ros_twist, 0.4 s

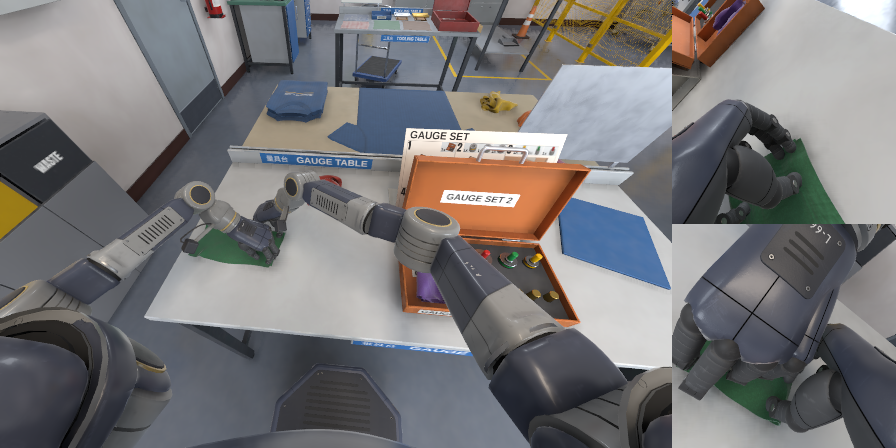R 509 240 18, 0 1 -100, 10 100 1, 22, tips 15 29 125, 24 65 125, 6 66 125, -10 40 66, -22 39 59. L 426 248 16, 1 0 -100, 10 100 0, 21, tips 15 -29 124, 23 -64 126, 6 -65 125, -10 -40 66, -21 -39 60. Base. Head 5 52. Camera 108 9 607, 61 5 -79, 9 -100 0

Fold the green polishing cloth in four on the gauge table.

right_twist: {linear: {x: -0.001, y: 0.001, z: -0.012}, angular: {x: 0.00, y: 0.00, z: 0.00}}
right_gripper: {position: 0.022}
right_thumb: {thumb_x: 0.000, thumb_y: 0.000, thumb_z: 0.000}
right_index: {index_x: 0.000, index_y: 0.000, index_z: 0.000}
right_middle: {middle_x: 0.000, middle_y: 0.000, middle_z: 0.000}
right_ring: {ring_x: 0.000, ring_y: 0.000, ring_z: 0.000}
right_little: {little_x: 0.000, little_y: 0.000, little_z: 0.000}
left_twist: {linear: {x: -0.001, y: 0.000, z: -0.005}, angular: {x: 0.00, y: 0.00, z: 0.00}}
left_gripper: {position: 0.022}
left_thumb: {thumb_x: 0.000, thumb_y: 0.000, thumb_z: 0.000}
left_index: {index_x: 0.002, index_y: -0.003, index_z: -0.001}
left_middle: {middle_x: 0.000, middle_y: 0.000, middle_z: 0.000}
left_ring: {ring_x: 0.000, ring_y: 0.000, ring_z: 0.000}
left_little: {little_x: 0.000, little_y: 0.000, little_z: 0.000}
cmd_vel: {linear: {x: 0.000, y: 0.000}, angular: {z: 0.000}}
head: {pan: 0.00, tilt: 0.00}
